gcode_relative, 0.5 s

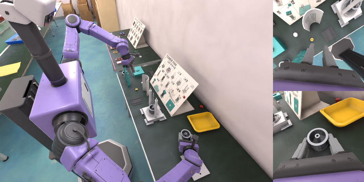R 609 -240 26, 44 77 -47, 87 -50 0, 58. L 443 268 222, 18 -18 -97, -70 -71 0, 28. Base. Camera 242 -530 812, 19 70 -69, 94 -33 -7

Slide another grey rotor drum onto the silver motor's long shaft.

T1 G91 G1 X-24.2 Y7.1 Z29.4 A-0.3 B-0.3 C2.6 S45.7
